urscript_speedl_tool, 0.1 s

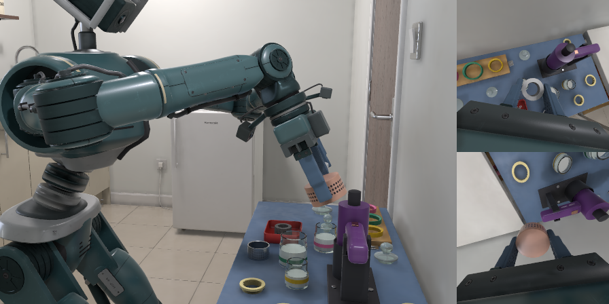R 151 207 744, 44 89 -13, 27 1 96, 56. L 196 238 1033, 41 85 -32, -62 1 -79, 40. Base. Camera 435, 0 20 98, 100 0 0

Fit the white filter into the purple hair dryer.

speedl(in_tool([0.000, 0.000, 0.000, 0.00, 0.00, 0.00]), a=5) # right
rq_move(146) # right
speedl(in_tool([0.186, 0.133, 0.024, -0.11, -0.02, 0.27]), a=5) # left
rq_move(166) # left
set_base([0.000, 0.000, 0.00])
